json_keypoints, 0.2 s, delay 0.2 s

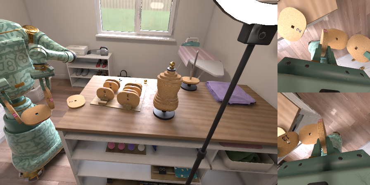R 357 -183 963, 18 6 -98, -32 -94 -12, 15. L 416 2 975, 5 -13 -99, -30 -95 11, 15. Base. Camera 1209 -480 1443, -30 79 -53, 92 38 5
{"right": {"points": [334.6, -190.5, 1080.5, 362.3, -166.6, 964.9, 351.1, -199.6, 960.7]}, "left": {"points": [410.5, 17.6, 1093.9, 410.8, -15.1, 977.1, 421.4, 18.3, 973.1]}, "base": [0.0, 0.0, 0.000]}

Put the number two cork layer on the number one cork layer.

{"right": {"points": [358.5, -150.7, 1132.4, 386.7, -136.9, 1016.1, 376.7, -154.0, 1013.4]}, "left": {"points": [477.2, 38.9, 1145.6, 472.5, 11.1, 1028.5, 482.4, 28.6, 1025.7]}, "base": [0.1, -0.1, 0.000]}
